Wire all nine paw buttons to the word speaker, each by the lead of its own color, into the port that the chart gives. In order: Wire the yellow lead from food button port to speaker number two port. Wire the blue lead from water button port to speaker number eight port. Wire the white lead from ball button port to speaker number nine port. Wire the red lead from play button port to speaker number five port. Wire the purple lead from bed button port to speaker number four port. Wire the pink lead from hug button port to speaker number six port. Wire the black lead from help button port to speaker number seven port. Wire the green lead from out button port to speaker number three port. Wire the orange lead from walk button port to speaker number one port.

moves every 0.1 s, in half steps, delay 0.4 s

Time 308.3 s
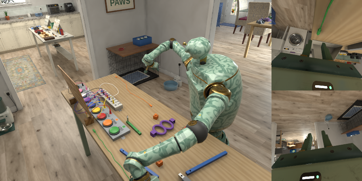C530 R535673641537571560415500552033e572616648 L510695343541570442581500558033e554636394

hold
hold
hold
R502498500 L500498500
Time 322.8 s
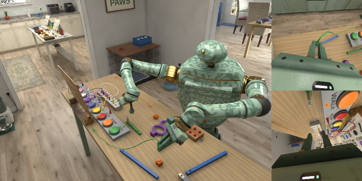C530 R466673505463571560414500448033e477616540 L514654394431571487481500598011e624620414

L484498514500504500500 B500499510
L484498514500504500500 B500499509
L486498512 B500499508
L490498508500502500500 B500499507
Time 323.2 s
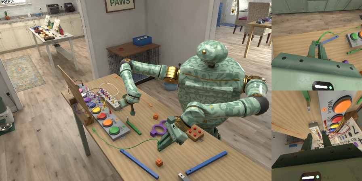C530 R467673500461571559416500445033e476616536 L515654394431571487481500598011e624621416

L490498510500504500500 B500499507
L492498510 B500500506
L494498508 B500500505
L494498506498502502500 B500499504
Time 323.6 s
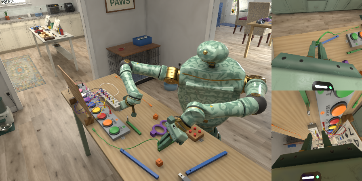C530 R467673496460571558418500443033e475616533 L514654394431571487480499598011e623621418

L494498506 B500499503
B500500502
L498498502 B500500502
L500498502
